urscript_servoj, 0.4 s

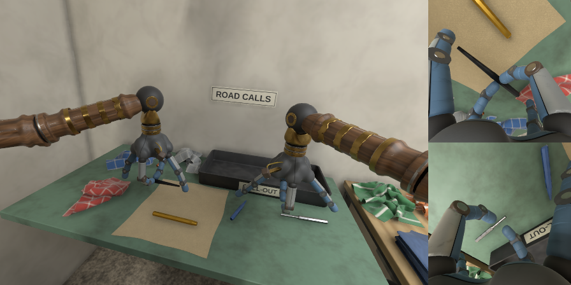R joints 71 47 -102 110 46 -95 37, 559 -286 69, 0 0 -100, 100 7 0, 23, tips 0 -22 163, 144 0 160, 0 21 163, -146 0 158. L joints 61 36 -98 114 37 -105 49, 527 150 80, 0 0 -100, -100 2 0, 8, tips 0 13 163, 117 0 177, 0 -14 162, -116 0 177. Torso joints 479. Base. Camera -42 -196 485, 90 22 -36, 26 -96 6
servoj([1.2434, 0.8231, -1.7738, 1.9118, 0.8010, -1.6575, 0.6436]) # right
rq_move(224) # right
set_thumb([0.000, -0.022, 0.163]) # right
set_index([0.144, 0.000, 0.160]) # right
set_middle([0.000, 0.021, 0.163]) # right
set_ring([-0.146, 0.000, 0.158]) # right
servoj([1.0617, 0.6284, -1.7123, 1.9902, 0.6415, -1.8266, 0.8545]) # left
rq_move(245) # left
set_thumb([0.000, 0.013, 0.163]) # left
set_index([0.117, 0.000, 0.177]) # left
set_middle([0.000, -0.014, 0.162]) # left
set_ring([-0.116, 0.000, 0.177]) # left
set_torso([0.479])
set_base([0.000, 0.000, 0.0000])

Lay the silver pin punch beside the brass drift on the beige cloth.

servoj([1.2652, 0.8666, -1.7428, 1.8182, 0.8471, -1.6014, 0.5268]) # right
set_thumb([0.000, -0.021, 0.162]) # right
set_index([0.147, 0.000, 0.157]) # right
set_middle([0.000, 0.021, 0.162]) # right
servoj([0.9840, 0.6284, -1.7733, 2.0226, 0.6328, -1.8211, 1.0068]) # left
rq_move(255) # left
set_thumb([0.000, 0.010, 0.160]) # left
set_middle([0.000, -0.010, 0.159]) # left
set_base([0.000, 0.000, 0.0004])
